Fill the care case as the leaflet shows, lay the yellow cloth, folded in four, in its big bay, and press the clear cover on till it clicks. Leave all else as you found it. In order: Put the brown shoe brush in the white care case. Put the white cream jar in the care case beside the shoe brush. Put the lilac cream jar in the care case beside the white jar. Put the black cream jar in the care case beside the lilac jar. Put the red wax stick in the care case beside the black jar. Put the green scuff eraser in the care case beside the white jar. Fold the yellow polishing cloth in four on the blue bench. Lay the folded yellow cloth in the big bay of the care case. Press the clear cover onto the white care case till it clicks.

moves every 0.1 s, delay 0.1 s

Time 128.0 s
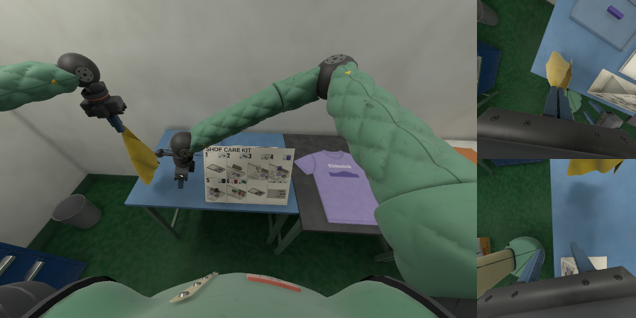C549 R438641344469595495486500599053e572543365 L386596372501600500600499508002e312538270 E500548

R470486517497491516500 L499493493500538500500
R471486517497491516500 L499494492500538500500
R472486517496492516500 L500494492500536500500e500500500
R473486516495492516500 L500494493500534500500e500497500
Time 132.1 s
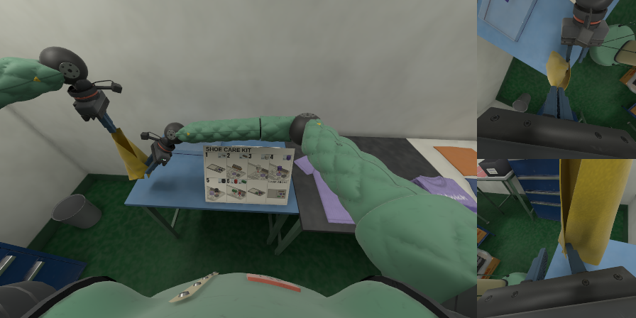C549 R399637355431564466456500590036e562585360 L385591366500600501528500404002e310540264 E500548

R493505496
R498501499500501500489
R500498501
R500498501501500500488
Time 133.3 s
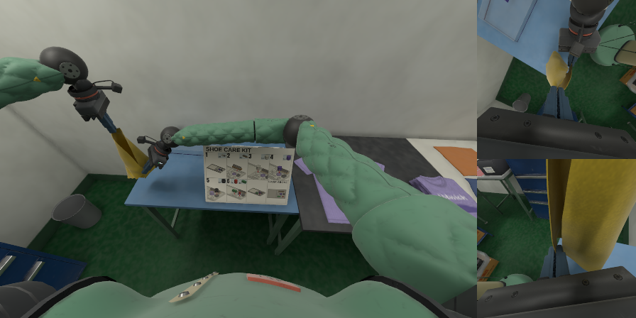C549 R395640355431564466456500590002e558587359 L385591366500600501528500404002e310540264 E500548

hold
hold
hold
hold
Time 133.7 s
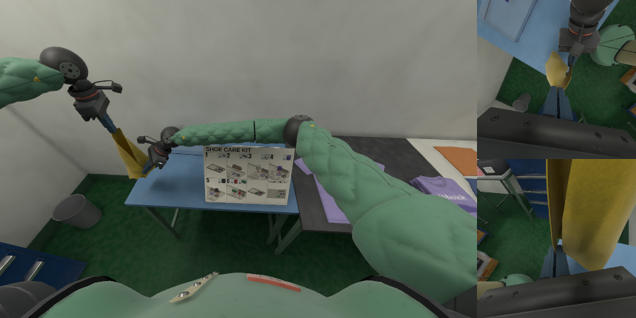C549 R395640355431564466456500590002e558587359 L385591366500600501528500404002e310540264 E500548

hold
hold
hold
hold
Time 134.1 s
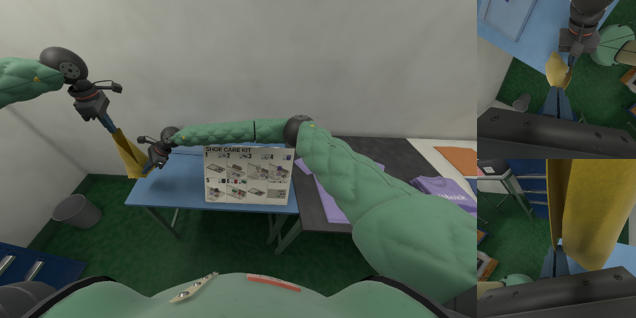C549 R395640355431564466456500590002e558587359 L385591366500600501528500404002e310540264 E500548

R502497499 L500499500500498500500
R503497500500501500500 L499499501500495500500
R506496502500502500500 L497499502500490500500
R508495504500502500500 L495499503500486500500
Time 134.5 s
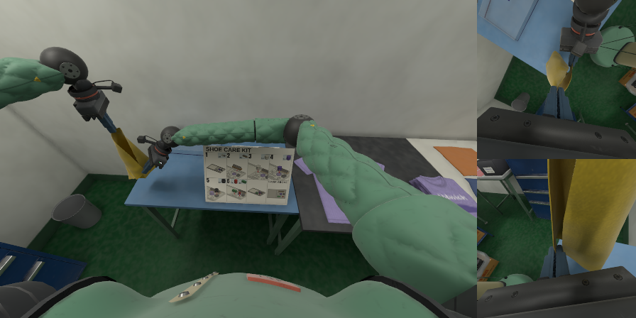C549 R395640355431564467457500590002e558586359 L384591366500600500531500405002e310540264 E500548

R510493506501503499500 L493499504500482500500
R512491507501504497500 L491500505500478500500e502496505
R513490507502504495500 L490502506500474500500e501497504
R513488509503505493500 L489503508500471500500
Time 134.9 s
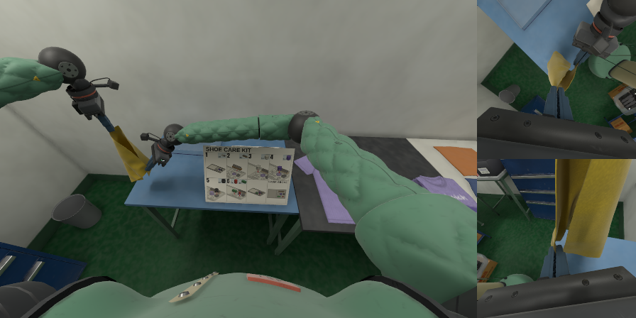C549 R399638358431566470461500592002e562582361 L381592369501600500555500417002e310539263 E500548

R513487510503505492500 L489505508500469500500
R514486512504505490500 L489506509500466501500
R515486513504506489500 L489507510500463501500
R514485513504506489500 L490508509501462500500
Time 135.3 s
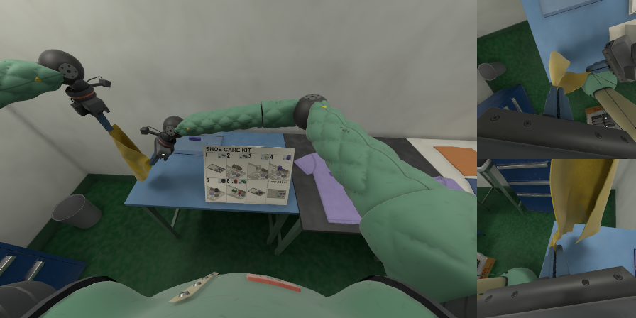C549 R405633363438575479468500595002e563567364 L375595373500600500588500452002e310540264 E500548

R513484514504507488500 L490511509501461500500e502501508
R512485514504507486500 L490512509500461500500e503499511
R511485514503507486500 L492514510500461500500e504500514
R510487515503507485500 L493516510500461500500e504501514
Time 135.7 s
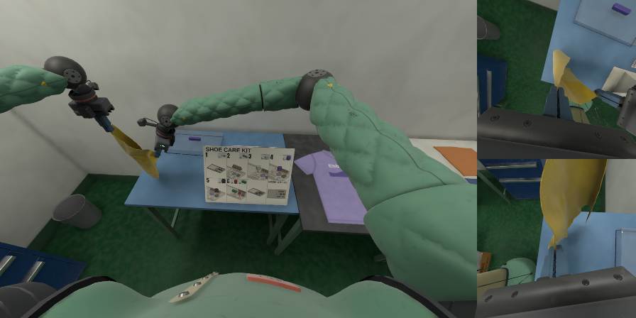C549 R410627369451586489477500597002e560550365 L371600378500600500600500508002e311541265 E500548

R509488516503507485500 L494517510500461500500e504502514
R507488515502506486500 L496517510501462501500e504501514
R506490515502506486500 L497517509501464501500
R506492513502507485500 L498516509500466500500
